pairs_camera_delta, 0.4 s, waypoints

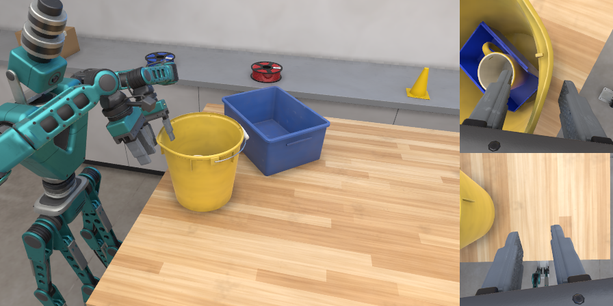R -212 4 885, 36 78 51, -9 57 -82, 33. L -222 -45 1147, 31 91 26, -95 28 16, 54. Camera 871, 1 -82 -58

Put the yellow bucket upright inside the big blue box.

R: position x=+0 y=+0 z=+0 | L: position x=+3 y=+8 z=+3 rotation rx=-0.1 ry=+0.1 rz=-0.1
